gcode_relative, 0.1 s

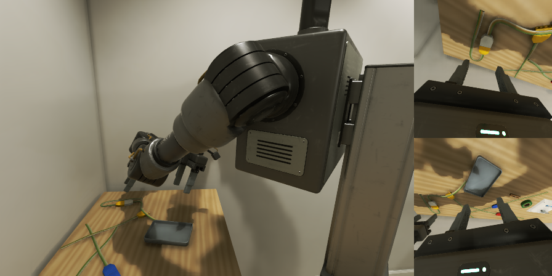R 372 113 176, 10 39 -92, -97 25 0, 60. L 671 150 89, 28 47 -84, -86 51 -1, 60. Base. Camera -96 552 500, 62 -75 -24, -77 -64 2

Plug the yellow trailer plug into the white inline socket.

T2 G91 G1 X-0.1 Y0.0 Z4.8
